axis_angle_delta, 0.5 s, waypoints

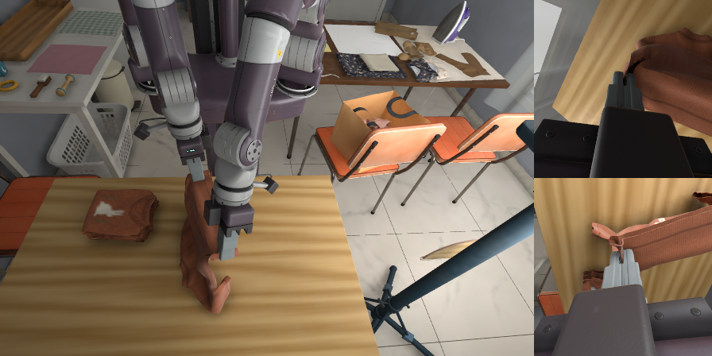R 330 -77 1008, 13 7 -99, 96 24 14, 3. L 529 -6 1009, 43 -12 -89, -85 -37 -36, 3. Base. Camera 759 20 1528, -62 11 -78, 7 99 8

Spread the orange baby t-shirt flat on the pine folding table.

right position: -3.4 3.3 -4.8; rotation: -0.40 0.91 0.13 4.4; gripper: 0.2
left position: -3.2 3.6 -4.8; rotation: -0.33 0.94 -0.07 7.8; gripper: 0.1
